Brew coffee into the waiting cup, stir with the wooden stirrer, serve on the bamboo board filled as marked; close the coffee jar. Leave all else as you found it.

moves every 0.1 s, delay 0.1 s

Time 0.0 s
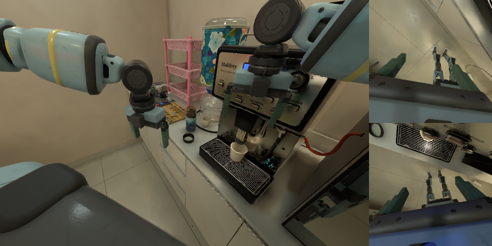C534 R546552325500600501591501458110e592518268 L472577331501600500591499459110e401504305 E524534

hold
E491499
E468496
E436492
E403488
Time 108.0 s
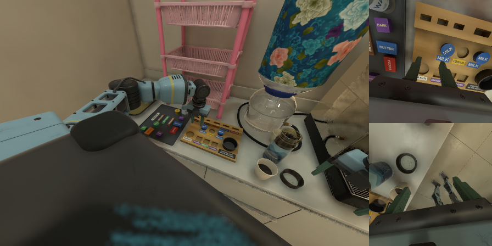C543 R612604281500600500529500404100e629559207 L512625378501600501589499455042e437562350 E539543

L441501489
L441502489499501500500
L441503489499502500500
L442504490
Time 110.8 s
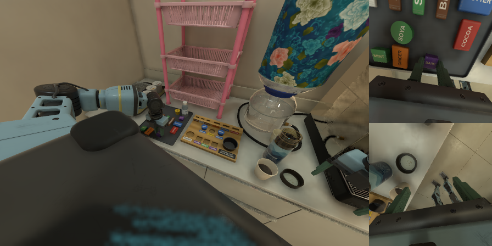C543 R612604281500600500529500404100e629559207 L465636370500600500588500453030e401559335 E539543

L500498500
L500490500
L502481500
L511475499501500499500
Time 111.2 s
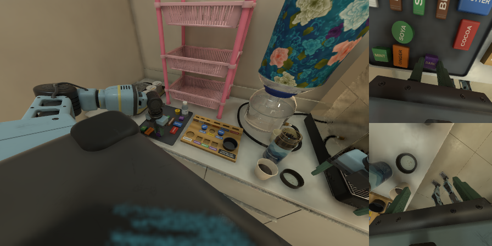C543 R612604281500600500529500404100e629559207 L465633369500600500588500453030e400558334 E539543

L523473497501499497500
L537477495501499496500e516497512
L548483493501499495500e523499516
L553490492501499495500e530503518
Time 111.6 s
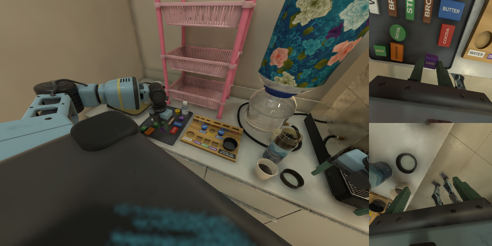C543 R612604281500600500529500404100e629559207 L477623368504600501588497453030e406557339 E539543

L554497492502499495500
L554506492502499494500
L554511492502499493500
L552514493502499494500
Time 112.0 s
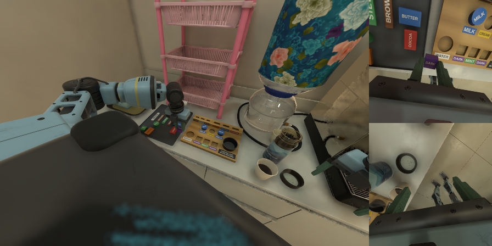C543 R612604281500600500529500404100e629559207 L501623364513599503589490455030e422561346 E539543

L548516493502499494500
L537515494502499495500e527508506
L525511496501499496500
L513505498
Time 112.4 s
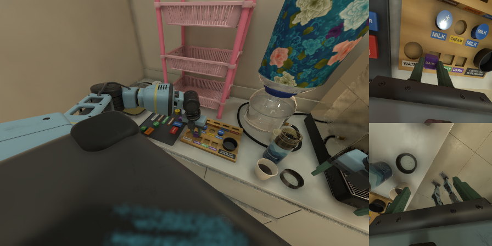C543 R612604281500600500529500404100e629559207 L521630361520598506588484456030e434565348 E538543

hold
hold
hold
L498499500
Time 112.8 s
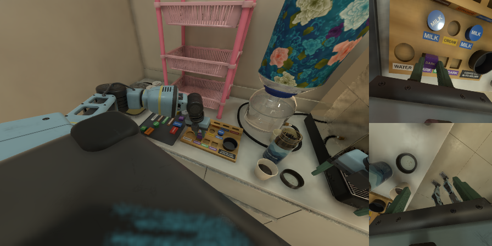C543 R612604281500600500529500404100e629559207 L522630361521598506588484456030e435566349 E539543

L497499500
L498503500
L499507499
L500508499
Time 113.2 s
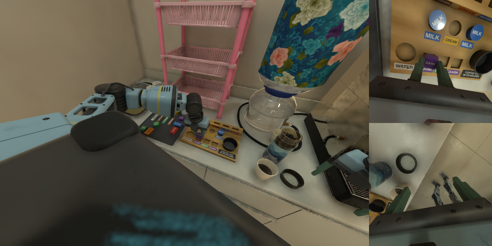C543 R612604281500600500529500404100e629559207 L521631361521598506588484456030e434566348 E539543

L499507499
L497504499
L495501498
L496501499
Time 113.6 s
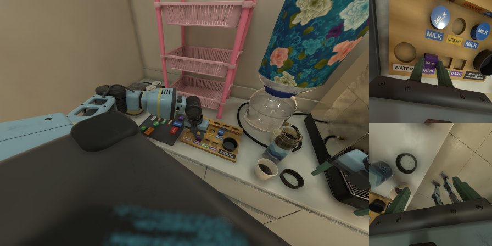C543 R612604281500600500529500404100e629559207 L520633360521598506588484456030e433567348 E539543

L499502500500500501500
L501504501498500506500
L502506501496500511500
L502505501496500513500
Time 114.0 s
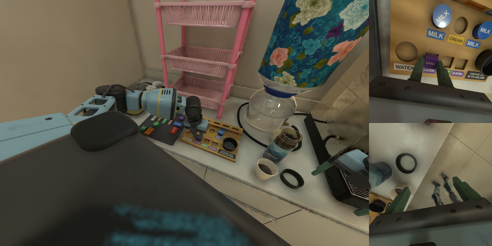C543 R612604281500600500529500404100e629559207 L520635360513599503589490456030e438567349 E539543

L502503501496500513500
hold
L501500500499500502500
hold
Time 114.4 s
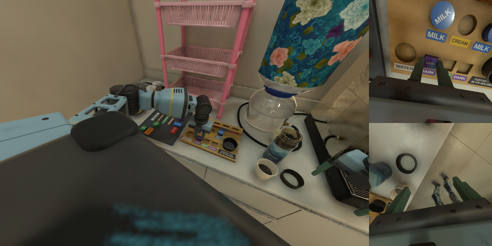C543 R612604281500600500529500404100e629559207 L521635360501600499590499457030e445567349 E538543

hold
L500500500501500500507
hold
L500500500500500500500
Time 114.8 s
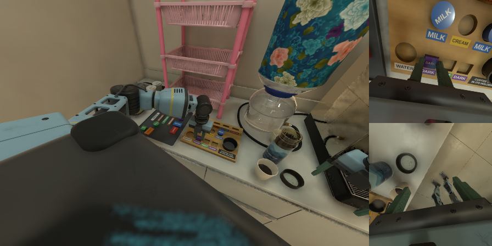C543 R612604281500600500529500404100e629559207 L521635360501600500590499457037e446567349 E539543

hold
L500498500
L500490500
L498481501500501500500
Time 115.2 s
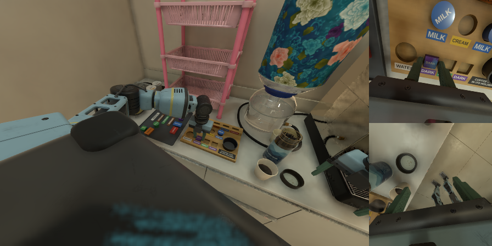C543 R612604281500600500529500404100e629559207 L521634360501600500590499457037e445567350 E539543

L489478503500506500500
L477480506500512500500
L462486509500520500500
L450493511499526501500e456489492
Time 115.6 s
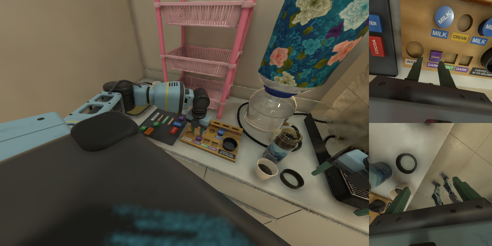C543 R612604281500600500529500404100e629559207 L513626362501600500583499445037e435562349 E539543

L445497513499529501500e453489489
L444497514500529500503
L443500513499528500500
L444499513499528500500
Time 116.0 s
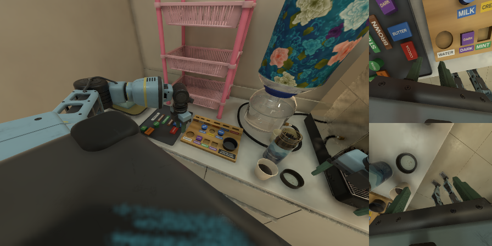C543 R612604281500600500529500404100e629559207 L486624369501600500548499412040e414559343 E539543

L447501512500528501500
L451502512500529501500
L452502512500530501500
L450502512500529500500
